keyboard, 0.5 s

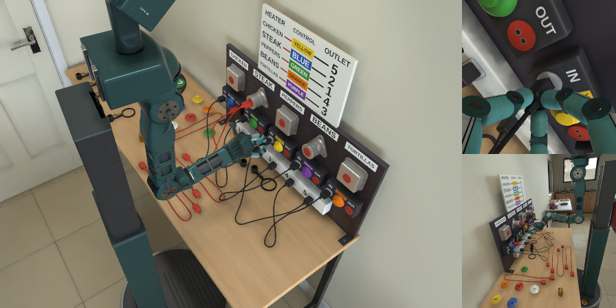R 138 1125 1102, 74 41 54, 68 -46 -58, 14, tips 0 -16 153, 10 6 152, -16 9 153. Base. Camera 1308, 1 73 68, 100 -1 0

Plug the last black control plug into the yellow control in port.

> a1 r2 x14 index 0 -1 -1 middle 1 -1 -1
